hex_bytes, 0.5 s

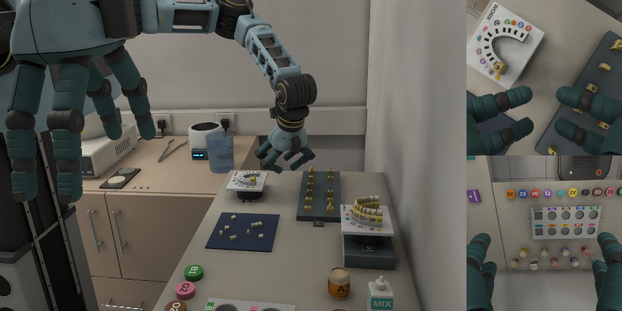R -127 114 333, 0 100 0, 23 0 97, 112, tips 19 -66 131, 19 66 131, -19 66 131, -19 -66 131. L 88 400 933, -13 93 35, 94 1 33, 20, tips 19 18 109, 19 -18 109, -19 -18 109, -19 18 109. Base. Camera 489, -3 36 93, 100 8 0

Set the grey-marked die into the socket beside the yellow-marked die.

7FE7FC80180080080000080080080080080080080080080080080080068D9C385364A801C01D13800800800800800800800800800800800800800800800
